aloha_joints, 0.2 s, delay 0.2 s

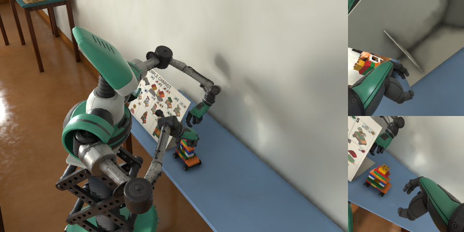R joints 87 39 -77 131 61 -74 48, 380 23 224, 0 0 -100, 72 70 0, 48, tips 15 15 124, 24 78 125, 7 78 125, -10 40 64, -22 39 58. L joints 95 71 -108 89 120 -92 -127, 378 364 83, -1 1 -100, 77 64 0, 41, tips 15 -19 124, 24 -75 125, 6 -75 125, -10 -40 66, -21 -39 60. Torso joints 245. Base. Camera 518 -1072 1285, -14 77 -63, 98 20 3
[1.655, 1.238, -1.879, 1.554, 2.098, -1.605, -2.209, 0.43, 0.015, -0.019, 0.124, 0.024, -0.075, 0.125, 0.006, -0.075, 0.125, -0.010, -0.040, 0.066, -0.021, -0.039, 0.060, 1.513, 0.688, -1.352, 2.282, 1.059, -1.290, 0.830, 0.50, 0.015, 0.015, 0.124, 0.024, 0.078, 0.125, 0.007, 0.078, 0.125, -0.010, 0.040, 0.064, -0.022, 0.039, 0.058, 0.245, 0.000, 0.000, 0.000]

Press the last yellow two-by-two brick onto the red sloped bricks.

[1.654, 1.236, -1.880, 1.552, 2.098, -1.604, -2.211, 0.43, 0.015, -0.019, 0.124, 0.024, -0.074, 0.125, 0.006, -0.075, 0.125, -0.010, -0.040, 0.066, -0.021, -0.039, 0.060, 1.495, 0.912, -1.292, 2.351, 1.173, -1.233, 0.682, 0.50, 0.015, 0.014, 0.124, 0.024, 0.078, 0.125, 0.007, 0.078, 0.125, -0.010, 0.040, 0.066, -0.022, 0.039, 0.059, 0.245, 0.000, 0.000, 0.000]
